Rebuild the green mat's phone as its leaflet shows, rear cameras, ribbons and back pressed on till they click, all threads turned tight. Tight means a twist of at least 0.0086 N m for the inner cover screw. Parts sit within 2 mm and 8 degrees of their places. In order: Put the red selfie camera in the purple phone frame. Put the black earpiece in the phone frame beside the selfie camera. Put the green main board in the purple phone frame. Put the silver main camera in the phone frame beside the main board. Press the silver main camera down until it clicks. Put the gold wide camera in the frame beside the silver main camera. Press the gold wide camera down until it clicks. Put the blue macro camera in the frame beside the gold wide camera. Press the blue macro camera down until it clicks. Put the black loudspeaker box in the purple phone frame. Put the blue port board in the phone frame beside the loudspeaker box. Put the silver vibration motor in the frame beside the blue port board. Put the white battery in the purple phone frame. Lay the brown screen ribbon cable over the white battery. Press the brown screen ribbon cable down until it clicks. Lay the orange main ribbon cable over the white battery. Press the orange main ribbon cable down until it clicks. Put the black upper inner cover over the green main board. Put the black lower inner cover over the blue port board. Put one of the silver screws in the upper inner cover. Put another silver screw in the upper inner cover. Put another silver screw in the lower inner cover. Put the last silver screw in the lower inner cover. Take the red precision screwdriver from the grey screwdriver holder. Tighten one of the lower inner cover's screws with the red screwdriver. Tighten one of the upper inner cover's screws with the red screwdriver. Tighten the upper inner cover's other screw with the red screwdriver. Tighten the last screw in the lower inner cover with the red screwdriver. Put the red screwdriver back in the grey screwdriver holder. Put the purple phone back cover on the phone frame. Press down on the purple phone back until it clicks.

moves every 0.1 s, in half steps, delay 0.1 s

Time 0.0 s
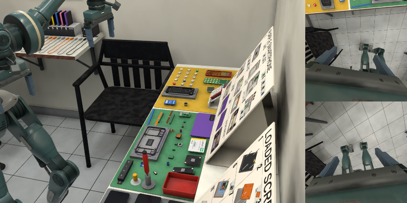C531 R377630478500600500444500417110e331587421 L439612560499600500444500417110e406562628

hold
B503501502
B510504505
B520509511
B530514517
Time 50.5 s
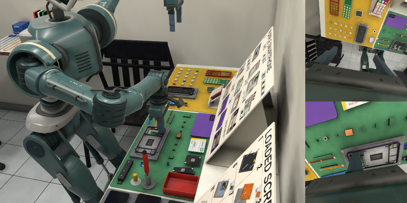C531 R493683501501600500470500405000e461614435 L514612592499600500471500404110e463562647

hold
hold
hold
R501494495498500501517
R502486485
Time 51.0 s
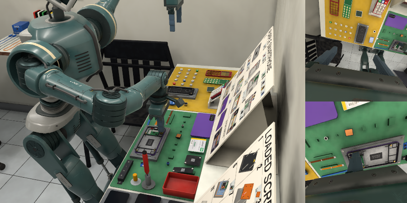C531 R493682501501600500470500405000e460613435 L514612592499600500471500404110e463562647

R505488462
R507496438501498502500
R511500417
R512500407500498500500
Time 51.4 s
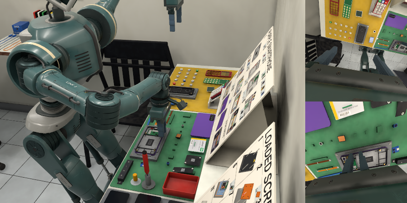C531 R494680491500600500471500404017e457612430 L514612592499600500471500404110e463562647

R512500407500496500500
R511500409
R511500417
R507502430500498500500
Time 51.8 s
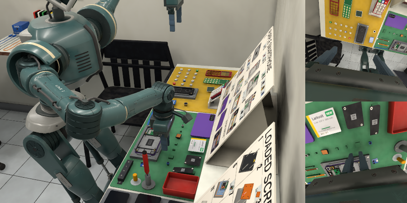C531 R496680471500600500473500404017e447610420 L514612592499600500471500404110e463562647

R507506445
R506510459
R503512477498500501500
R501512490
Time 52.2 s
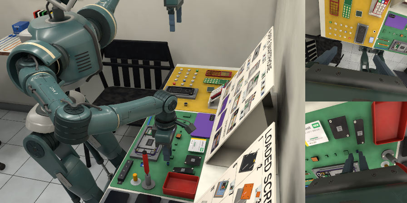C531 R497681461500600500474500404017e441610415 L514612592499600500471500404110e463562647

R501508497
hold
hold
R500500500
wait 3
R500502500500504500500
R498506501500510500500
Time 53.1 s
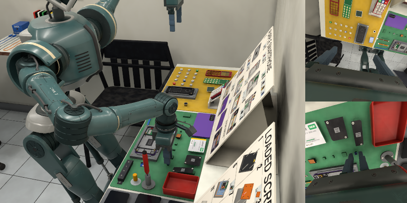C531 R497683460500600499474499404017e440611415 L514612592499600500471500404110e463562647

R498512501500512500500
R498516501500510500500
R500514500500506500500
R500510500
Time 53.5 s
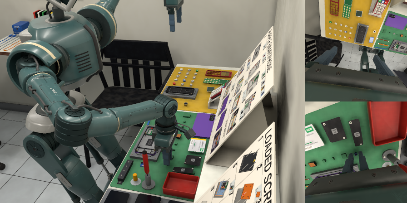C531 R497685460500600500467499406017e440612415 L514612592499600500471500404110e463562647

hold
hold
hold
R500500500500500500497
hold
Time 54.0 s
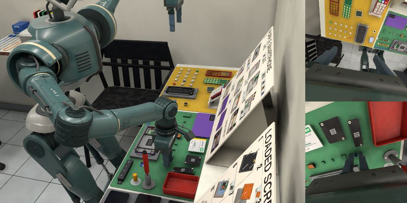C531 R497686460500600500466499406017e441613416 L514612592499600500471500404110e463562647

R500500500500500500496
R500500500500500500497
hold
R500500500500500500497
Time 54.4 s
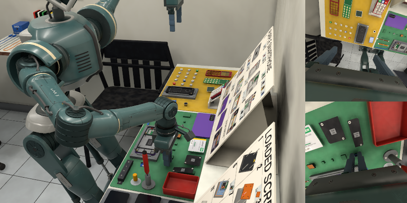C531 R497686460500600499466499406011e441613416 L514612592499600500471500404110e463562647

hold
hold
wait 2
R500490500
R499478503
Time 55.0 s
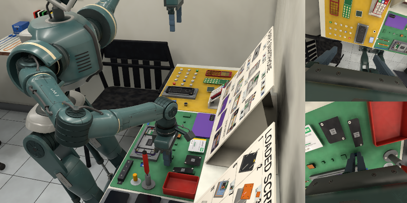C531 R497686460500600499466499406008e441613416 L514612592499600500471500404110e463562647

R498468520
R492468542
R490478569498498501500e532490523
R486490590498496501500e544496534
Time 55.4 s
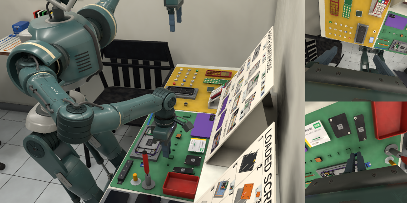C531 R496680466500600499466499406008e442611416 L514612592499600500471500404110e463562647

R486500597501496502500e548502541
R485502595503496501500e548502546
R486502585500496500500e543508544
R488500573e536508541
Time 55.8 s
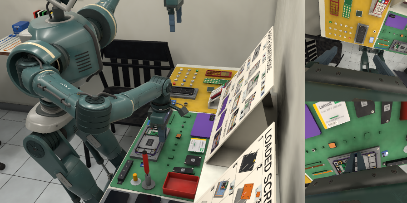C531 R493680486499600499469499405008e452610425 L514612592499600500471500404110e463562647

R492502556500498500500
R494506541
R497510525
R497512514
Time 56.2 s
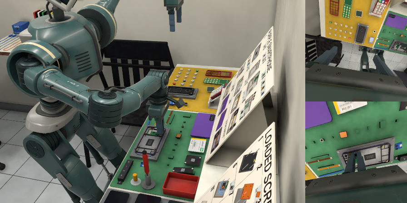C531 R492680497499600499470499405008e459612432 L514612592499600500471500404110e463562647

R499508505
hold
hold
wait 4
R500504500
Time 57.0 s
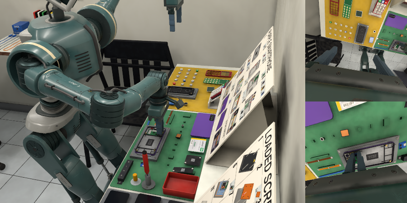C531 R492682498499600499470499405008e459613434 L514612592499600500471500404110e463562647

R500508500
R500510500
R502508499
hold
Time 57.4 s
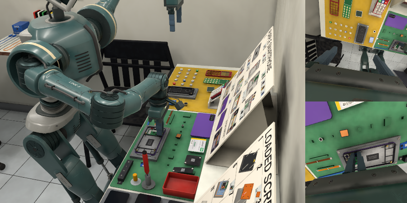C531 R492683498499600499470499405008e459614434 L514612592499600500471500404110e463562647

R500500500
hold
hold
R500500500500500500505
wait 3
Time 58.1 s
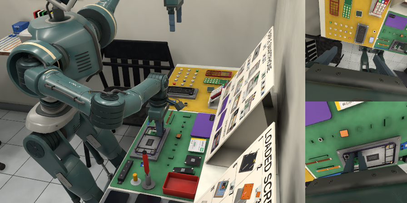C531 R492684498499600499470499405013e459614434 L514612592499600500471500404110e463562647

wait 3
R500498500
R501494497
hold
R500498496
hold
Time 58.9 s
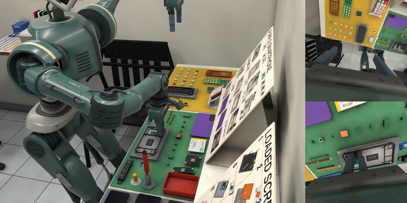C531 R492683498499600499470499405013e459613433 L514612592499600500471500404110e463562647

hold
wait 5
R500500500500500500487
hold
hold
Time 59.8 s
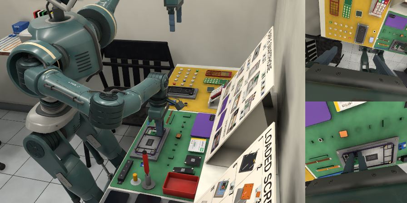C531 R492683497499600499470499405013e459613433 L514612592499600500471500404110e463562647

hold
hold
hold
R500502500
R500506500
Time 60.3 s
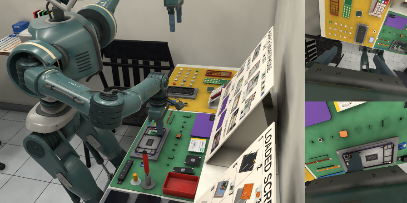C531 R492683497499600499470499405000e459613433 L514612592499600500471500404110e463562647

R500510500
R500512500
R500516500
R500520500
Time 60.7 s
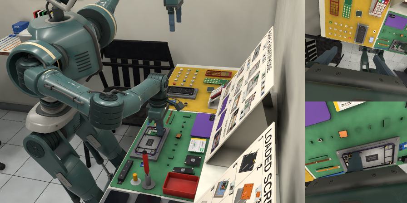C531 R492683497500600499470499405000e459614433 L514612592499600500471500404110e463562647

R500524500
R502500499
R500500500
hold
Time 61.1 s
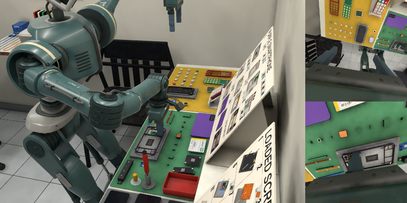C531 R492683497499600499470499405000e459614433 L514612592499600500471500404110e463562647

hold
hold
R500502500
hold
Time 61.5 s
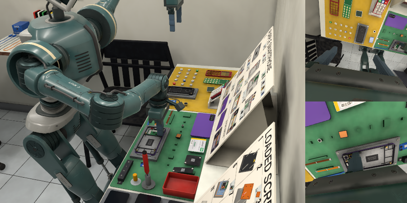C531 R492684497499600499470499405000e459614433 L514612592499600500471500404110e463562647

R500498500
R500494500
R500492500
R500494500
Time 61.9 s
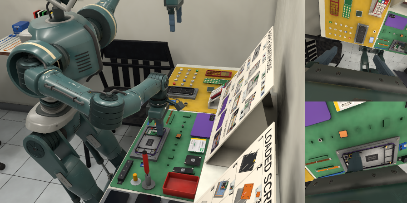C531 R492683497499600499470499405000e459614433 L514612592499600500471500404110e463562647

hold
R500498500
hold
hold
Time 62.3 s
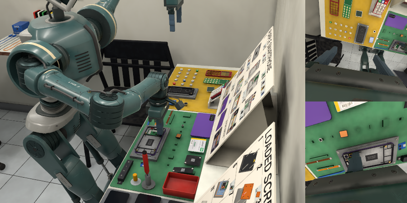C531 R492682497499600499470499405000e459613433 L514612592499600500471500404110e463562647

R512496500500502500531
R526494501
R545496501500506500500
R561498501500510500500
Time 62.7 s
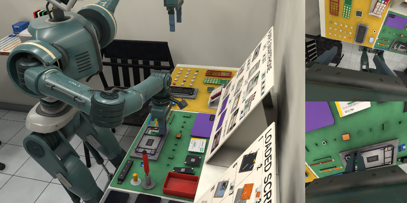C531 R495681497499600499469499405012e460613434 L514612592499600500471500404110e463562647

R563502500502510499500
R551504500502508499500
R531508500
R516512500
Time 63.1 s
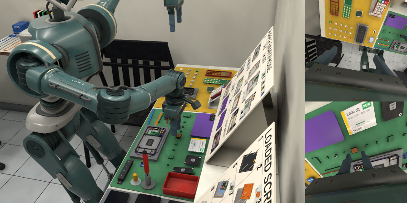C531 R507682497499600500462499407031e463613439 L514612592499600500471500404110e463562647

hold
R503504501
hold
R500500500
hold
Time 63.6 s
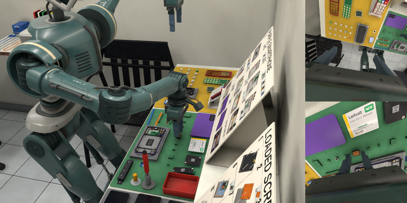C531 R508683497500600500462500407031e464614440 L514612592499600500471500404110e463562647

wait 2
R500508500
R502514499500498500500
R500516500
R500512500499498498500
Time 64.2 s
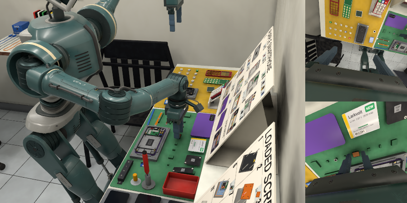C531 R509685497500600500463500407031e463615440 L514612592499600500471500404110e463562647

hold
hold
hold
R499500498500500500497
R499500498500500500496
